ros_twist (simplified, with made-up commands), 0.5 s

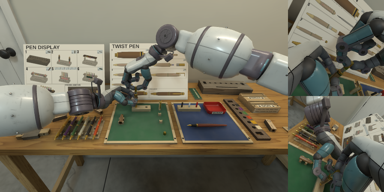R 813 39 111, 3 7 -100, 10 99 7, 0, tips 25 45 132, 28 70 135, 9 56 78. L 810 33 55, 8 -91 -40, -99 -13 10, 0, tips 25 -43 133, 28 -71 136, 9 -56 79. Base. Head 0 32. Camera 268 0 421, 84 0 -53, 0 -100 0

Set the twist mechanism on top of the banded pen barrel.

right_twist: {linear: {x: -0.001, y: -0.008, z: 0.000}, angular: {x: 0.00, y: -0.01, z: -1.17}}
right_gripper: {position: 0.000}
right_thumb: {thumb_x: 0.000, thumb_y: 0.000, thumb_z: 0.000}
right_index: {index_x: 0.000, index_y: 0.000, index_z: 0.000}
right_middle: {middle_x: 0.000, middle_y: 0.000, middle_z: 0.000}
left_twist: {linear: {x: 0.000, y: 0.000, z: 0.000}, angular: {x: 0.00, y: 0.00, z: 0.00}}
left_gripper: {position: 0.000}
left_thumb: {thumb_x: 0.000, thumb_y: 0.000, thumb_z: 0.000}
left_index: {index_x: 0.000, index_y: 0.000, index_z: 0.000}
left_middle: {middle_x: 0.000, middle_y: 0.000, middle_z: 0.000}
cmd_vel: {linear: {x: 0.000, y: 0.000}, angular: {z: 0.000}}
head: {pan: 0.00, tilt: 0.00}
